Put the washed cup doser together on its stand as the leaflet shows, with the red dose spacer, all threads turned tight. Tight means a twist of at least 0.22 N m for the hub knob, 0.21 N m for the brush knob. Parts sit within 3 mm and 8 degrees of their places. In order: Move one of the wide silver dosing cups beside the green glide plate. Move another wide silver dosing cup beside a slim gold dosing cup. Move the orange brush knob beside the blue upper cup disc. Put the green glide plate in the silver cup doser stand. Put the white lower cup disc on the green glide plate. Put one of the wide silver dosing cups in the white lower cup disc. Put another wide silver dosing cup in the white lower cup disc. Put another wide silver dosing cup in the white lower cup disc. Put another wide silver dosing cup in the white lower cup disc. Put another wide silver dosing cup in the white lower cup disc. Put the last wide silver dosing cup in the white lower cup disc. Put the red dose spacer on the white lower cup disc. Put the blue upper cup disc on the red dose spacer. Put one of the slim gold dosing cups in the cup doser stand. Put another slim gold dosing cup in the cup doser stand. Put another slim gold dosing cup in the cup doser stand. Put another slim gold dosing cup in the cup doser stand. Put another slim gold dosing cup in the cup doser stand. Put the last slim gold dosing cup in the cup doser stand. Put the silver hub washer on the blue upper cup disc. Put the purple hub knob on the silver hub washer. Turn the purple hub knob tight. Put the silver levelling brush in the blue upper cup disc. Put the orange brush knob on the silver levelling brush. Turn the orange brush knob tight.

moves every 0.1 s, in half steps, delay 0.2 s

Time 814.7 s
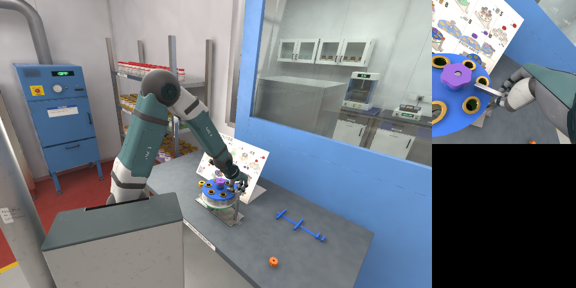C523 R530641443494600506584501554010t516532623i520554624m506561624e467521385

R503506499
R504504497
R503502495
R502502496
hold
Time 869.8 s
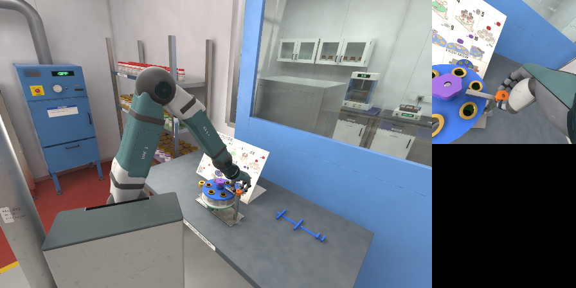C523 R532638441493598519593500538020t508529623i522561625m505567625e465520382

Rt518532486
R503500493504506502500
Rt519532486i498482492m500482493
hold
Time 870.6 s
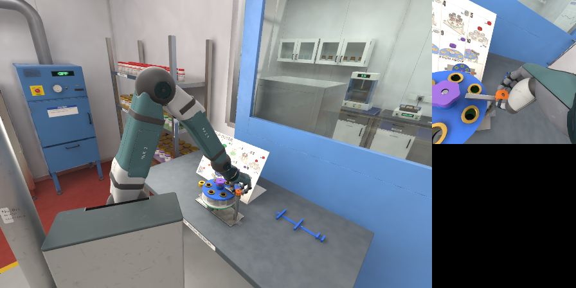C523 R532638441492596526596500529020t511529623i523561625m503566625e465520382

hold
hold
Rt518532486i497481491
R502500496t512520494i498488496m501489497
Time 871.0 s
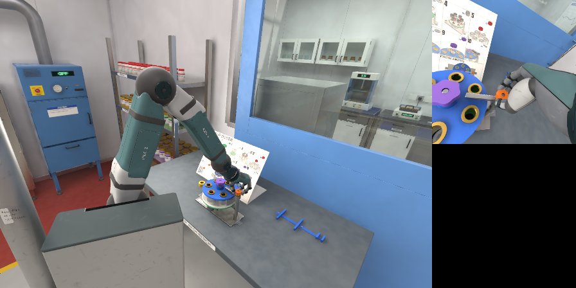C523 R531638441492596525595500530020t512529623i523561625m503566625e465520382

R503500495502504501500t502503499i499498499m500498499
R503500493501506503500t500498500i500502500m500502500
Rt500496500i500504500m500503500
Rt501493500i500509500m500507500
Rt503488501i500514500m501512500
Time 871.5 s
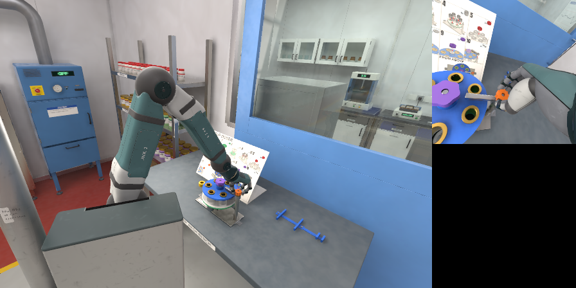C523 R532638441492596526596500529024t511527623i524564625m502568626e465520382

Rt503492501i498512500m501507500
Ri498506500
R502498501i498500500m501499500
R502490501495492497500
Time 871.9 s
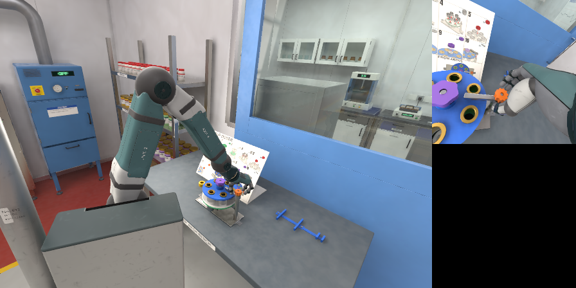C523 R532638440492596526596501528046t514517624i522578625m503578626e465520381

R499480502489484495500
R498476504486480493500
R500480504485478495500
R500490504488486497500
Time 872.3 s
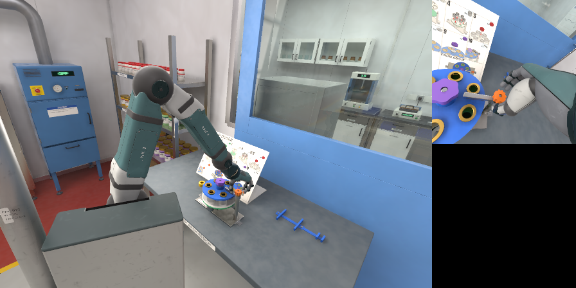C523 R532635440492598521594500535045t515516624i521577625m504577626e464519381

R499496502496494498500
hold
hold
R500480500t500497500i500504500m500503500
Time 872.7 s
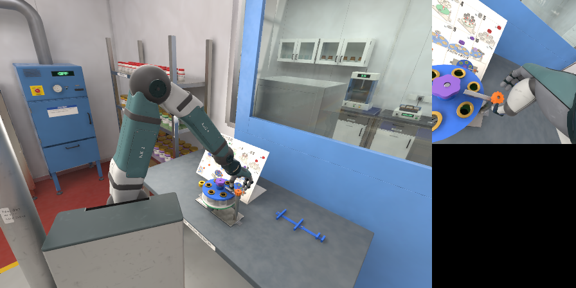C523 R532633440493599514590500543045t515516624i521577625m504577626e462519380

R496460498498498499500t500486500i500514500m500514500
R476442491495488497500
R452434484489480495500
R438436477486472491500
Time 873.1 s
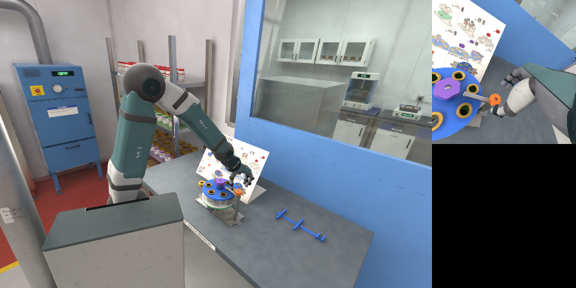C523 R530626439494599512589500546067t515506624i521588626m504588626e456517375

R434446475485470490500
R445460481487474494500
R461474488491482496500
R479488497
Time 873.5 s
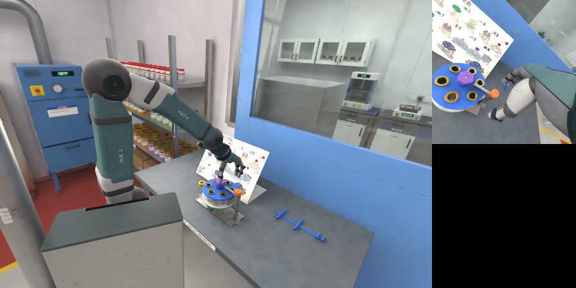C523 R519615434499600503579500561073t515502624i521590625m504591626e444516366

R491496500497496501500
hold
R502500501500500500500
hold
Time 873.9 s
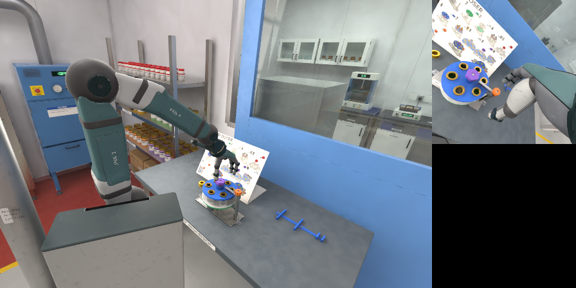C523 R515613433500600499575501566073t515502624i521590625m504591626e438516361

hold
hold
hold
hold
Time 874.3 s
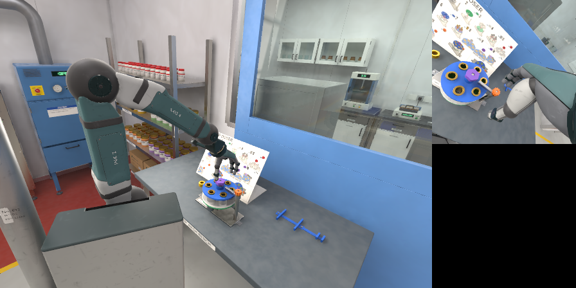C523 R515613433500600500575500566073t515502624i521590625m504591626e439516361

hold
hold
hold
hold
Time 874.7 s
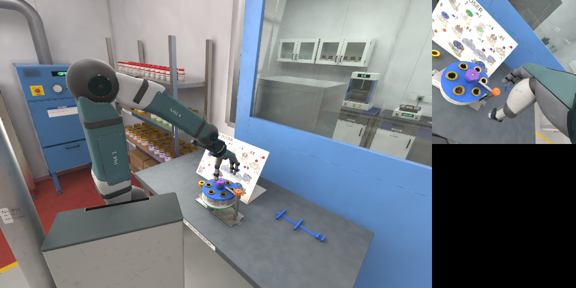C523 R515613433500600500575500566073t515502624i521590625m504591626e439516361

done
